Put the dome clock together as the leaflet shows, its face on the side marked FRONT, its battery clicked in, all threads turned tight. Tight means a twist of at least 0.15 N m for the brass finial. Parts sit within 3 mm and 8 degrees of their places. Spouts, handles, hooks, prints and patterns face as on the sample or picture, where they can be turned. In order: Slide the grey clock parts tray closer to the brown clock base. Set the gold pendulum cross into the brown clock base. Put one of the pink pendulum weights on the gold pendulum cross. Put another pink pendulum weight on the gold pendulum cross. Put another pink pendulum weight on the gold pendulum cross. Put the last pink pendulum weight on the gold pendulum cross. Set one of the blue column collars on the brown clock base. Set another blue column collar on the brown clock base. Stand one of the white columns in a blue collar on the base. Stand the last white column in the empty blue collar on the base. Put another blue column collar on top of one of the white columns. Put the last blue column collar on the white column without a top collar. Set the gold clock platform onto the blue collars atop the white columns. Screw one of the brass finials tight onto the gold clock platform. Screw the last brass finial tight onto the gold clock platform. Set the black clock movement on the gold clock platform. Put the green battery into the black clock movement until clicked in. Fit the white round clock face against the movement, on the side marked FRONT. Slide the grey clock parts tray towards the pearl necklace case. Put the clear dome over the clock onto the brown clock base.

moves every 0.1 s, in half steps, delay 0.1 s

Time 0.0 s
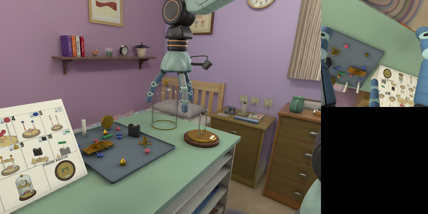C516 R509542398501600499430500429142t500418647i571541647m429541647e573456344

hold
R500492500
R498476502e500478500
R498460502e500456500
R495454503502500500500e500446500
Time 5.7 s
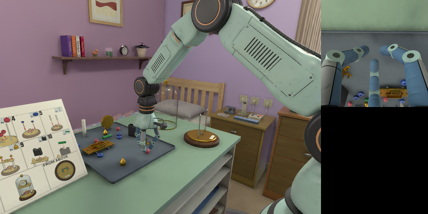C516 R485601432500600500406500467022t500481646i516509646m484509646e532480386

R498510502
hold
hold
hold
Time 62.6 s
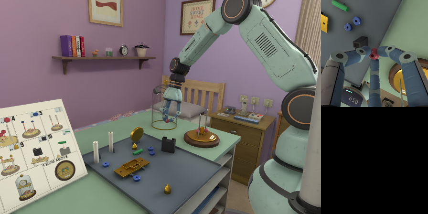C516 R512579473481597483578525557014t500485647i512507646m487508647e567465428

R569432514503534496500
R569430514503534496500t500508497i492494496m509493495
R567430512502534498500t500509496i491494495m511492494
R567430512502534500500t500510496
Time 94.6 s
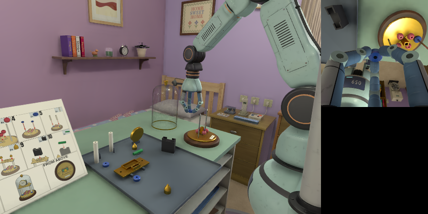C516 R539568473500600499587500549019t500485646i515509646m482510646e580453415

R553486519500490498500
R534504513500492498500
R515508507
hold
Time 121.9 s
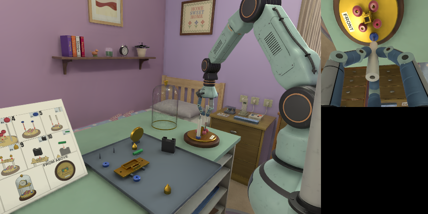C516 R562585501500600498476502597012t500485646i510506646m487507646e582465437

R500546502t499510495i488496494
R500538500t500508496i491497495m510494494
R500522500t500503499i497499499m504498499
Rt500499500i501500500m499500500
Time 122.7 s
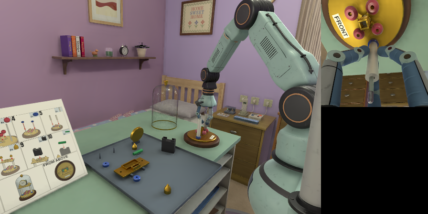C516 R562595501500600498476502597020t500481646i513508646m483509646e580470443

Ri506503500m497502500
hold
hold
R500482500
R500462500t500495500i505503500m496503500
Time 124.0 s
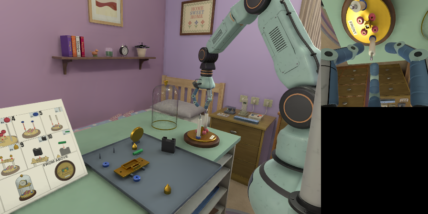C516 R554571495500600499476501597042t500471646i525515646m475514646e581459429

R413516437
R413520439
R413522439500498502500
R414524439
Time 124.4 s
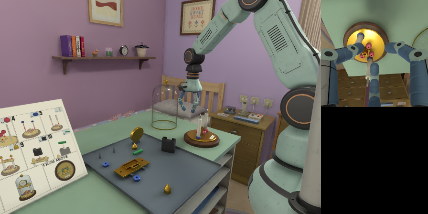C516 R534573482501600499477501597042t500471646i525515646m475514646e574459424

R414524439
R414524439
R413524439
R413526439
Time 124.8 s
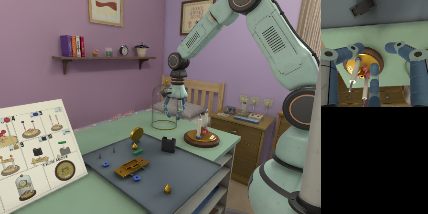C516 R513579467501600499476501597042t500471646i525515646m475514646e562463420

R415526438
R414524439500498502500
R414522439
R414524439
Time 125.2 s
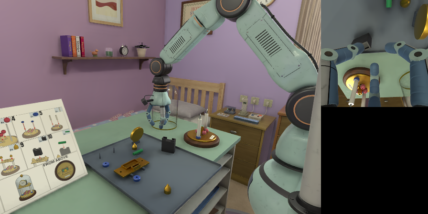C516 R494585453501600499475501597042t500471646i525515646m475514646e550469417

R414524439
R413526437
R413526437
R413526439
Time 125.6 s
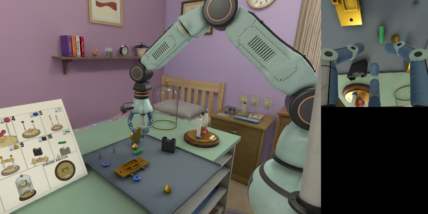C516 R477590442501600499475501597042t500471646i525515646m475514646e541475413

R413528439502498502500
R416530440
R423534445
R432538453
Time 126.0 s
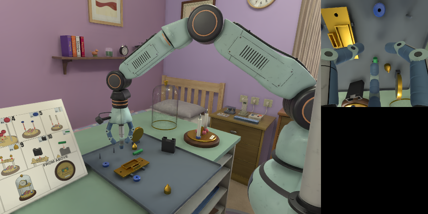C516 R456597427501600500474500597042t500471646i525515646m475514646e527490406

R452536468
R471530480
R488518491
hold
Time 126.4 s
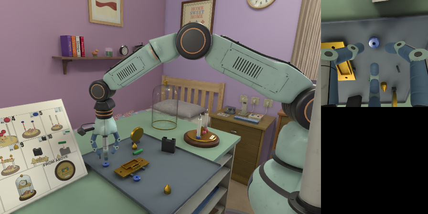C516 R447604420501600500474500597042t500471646i525515646m475514646e521499404

hold
R500516500
R500532498
R500538498
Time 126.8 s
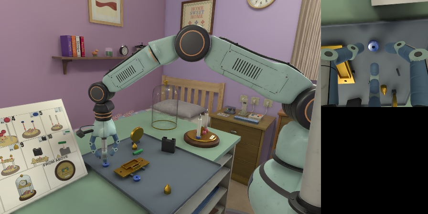C516 R447606420500600500474500597042t500471646i525515646m475514646e521499404

R500536500
R500522500500500502500
hold
hold
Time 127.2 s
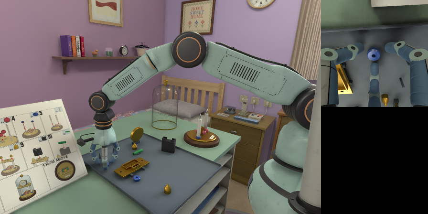C516 R447613420500600500474500597042t500471646i525515646m475514646e519503404

R500500500t500504500i496498500m504498500
hold
Rm504498500
Rt500504500i496498500m504498500
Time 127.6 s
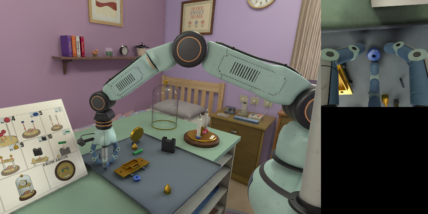C516 R447613420499600500474500597037t500474646i523513646m477513646e520503404

Rt500504500i496498500m504498500
Ri496498500m504498500
Rt500504500i496498500m504497500
Rt500504500i496498500m504497500
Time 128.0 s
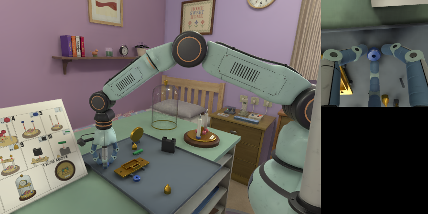C516 R447613420499600500474500597027t500478646i519511646m482511646e520503404

Rt500504500i496498500m504497500
Rt500499500i496497500m500499500
Rt500502499i497498498m503498498
Rt500505498i494496497m507496496
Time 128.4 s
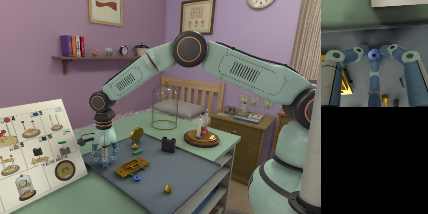C516 R447613420499600500474500597022t500480647i516509647m483509647e520503404

Rt500508497i492496496m511495495
Rt500506498i494497497m508496497
hold
Ri493497497m507495497
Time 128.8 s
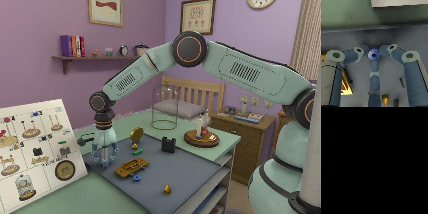C516 R447613420499600500474500597020t500481646i515509646m485509646e520503404

Rm507495496
hold
Rt500506497i493496496m508494496
R500498500i492496496
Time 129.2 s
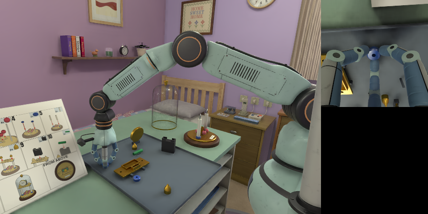C516 R447613420499600500474500597020t500481646i515509646m485509646e520503404

R500484500t500507497
R505466503
R522448511m509494495
R543436519
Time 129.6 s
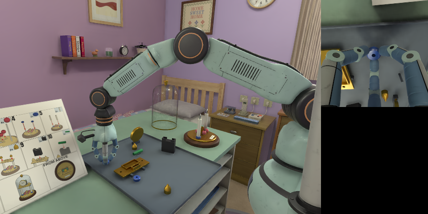C516 R449606421499600500474500597020t500481646i515509646m485509646e522497405

R563438531
R579444543t500508497i491495496m510494495
R584452548
R586458550498502498500
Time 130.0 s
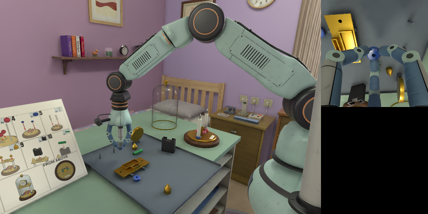C516 R462595428499600500474500597020t500481646i515509646m485509646e531484407

R588464551m510493495
R586468550
R587466553
R587466553
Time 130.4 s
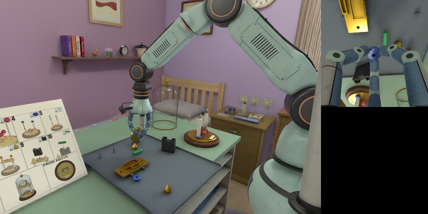C516 R481587439499600499475501597020t500481646i515509646m485509646e544471411

R587466553502500498500
R588468551
R588468551
R587468553500502498500
